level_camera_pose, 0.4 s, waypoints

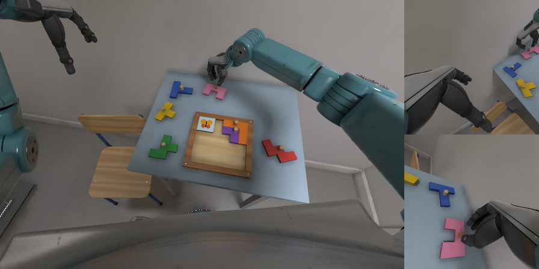R 56 482 518, 0 100 0, -57 0 82, 24, tips 15 27 125, 21 67 125, 4 66 126. L -290 256 369, 0 100 0, -8 0 -100, 96, tips 15 12 123, 21 -106 124, 4 -106 125. Camera 539, 0 87 49, 100 0 0
R514621379500600500443500582024t500500500i500500500m500500500 L428564342500600500492500400096t500500500i500500500m500500500

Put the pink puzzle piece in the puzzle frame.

R514627379499600500443500582017t500505500i500498501m500495500 L427564342500600501494501400096
